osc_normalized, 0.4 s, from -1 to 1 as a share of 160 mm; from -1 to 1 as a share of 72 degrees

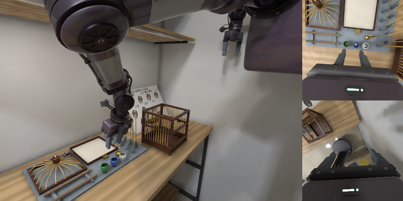R 438 -312 529, 0 0 -100, 0 -100 0, 110. L 429 392 149, 29 11 -95, 36 -93 0, 42. Base. Camera -112 544 487, 83 -50 -27, -51 -86 4

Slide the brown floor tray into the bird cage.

[0.009, -0.001, -0.003, 0.000, 0.000, 0.000, -1.00, 0.434, 0.042, -0.265, -0.047, 0.137, -0.007, 0.23, 0.000, 0.000, 0.000]
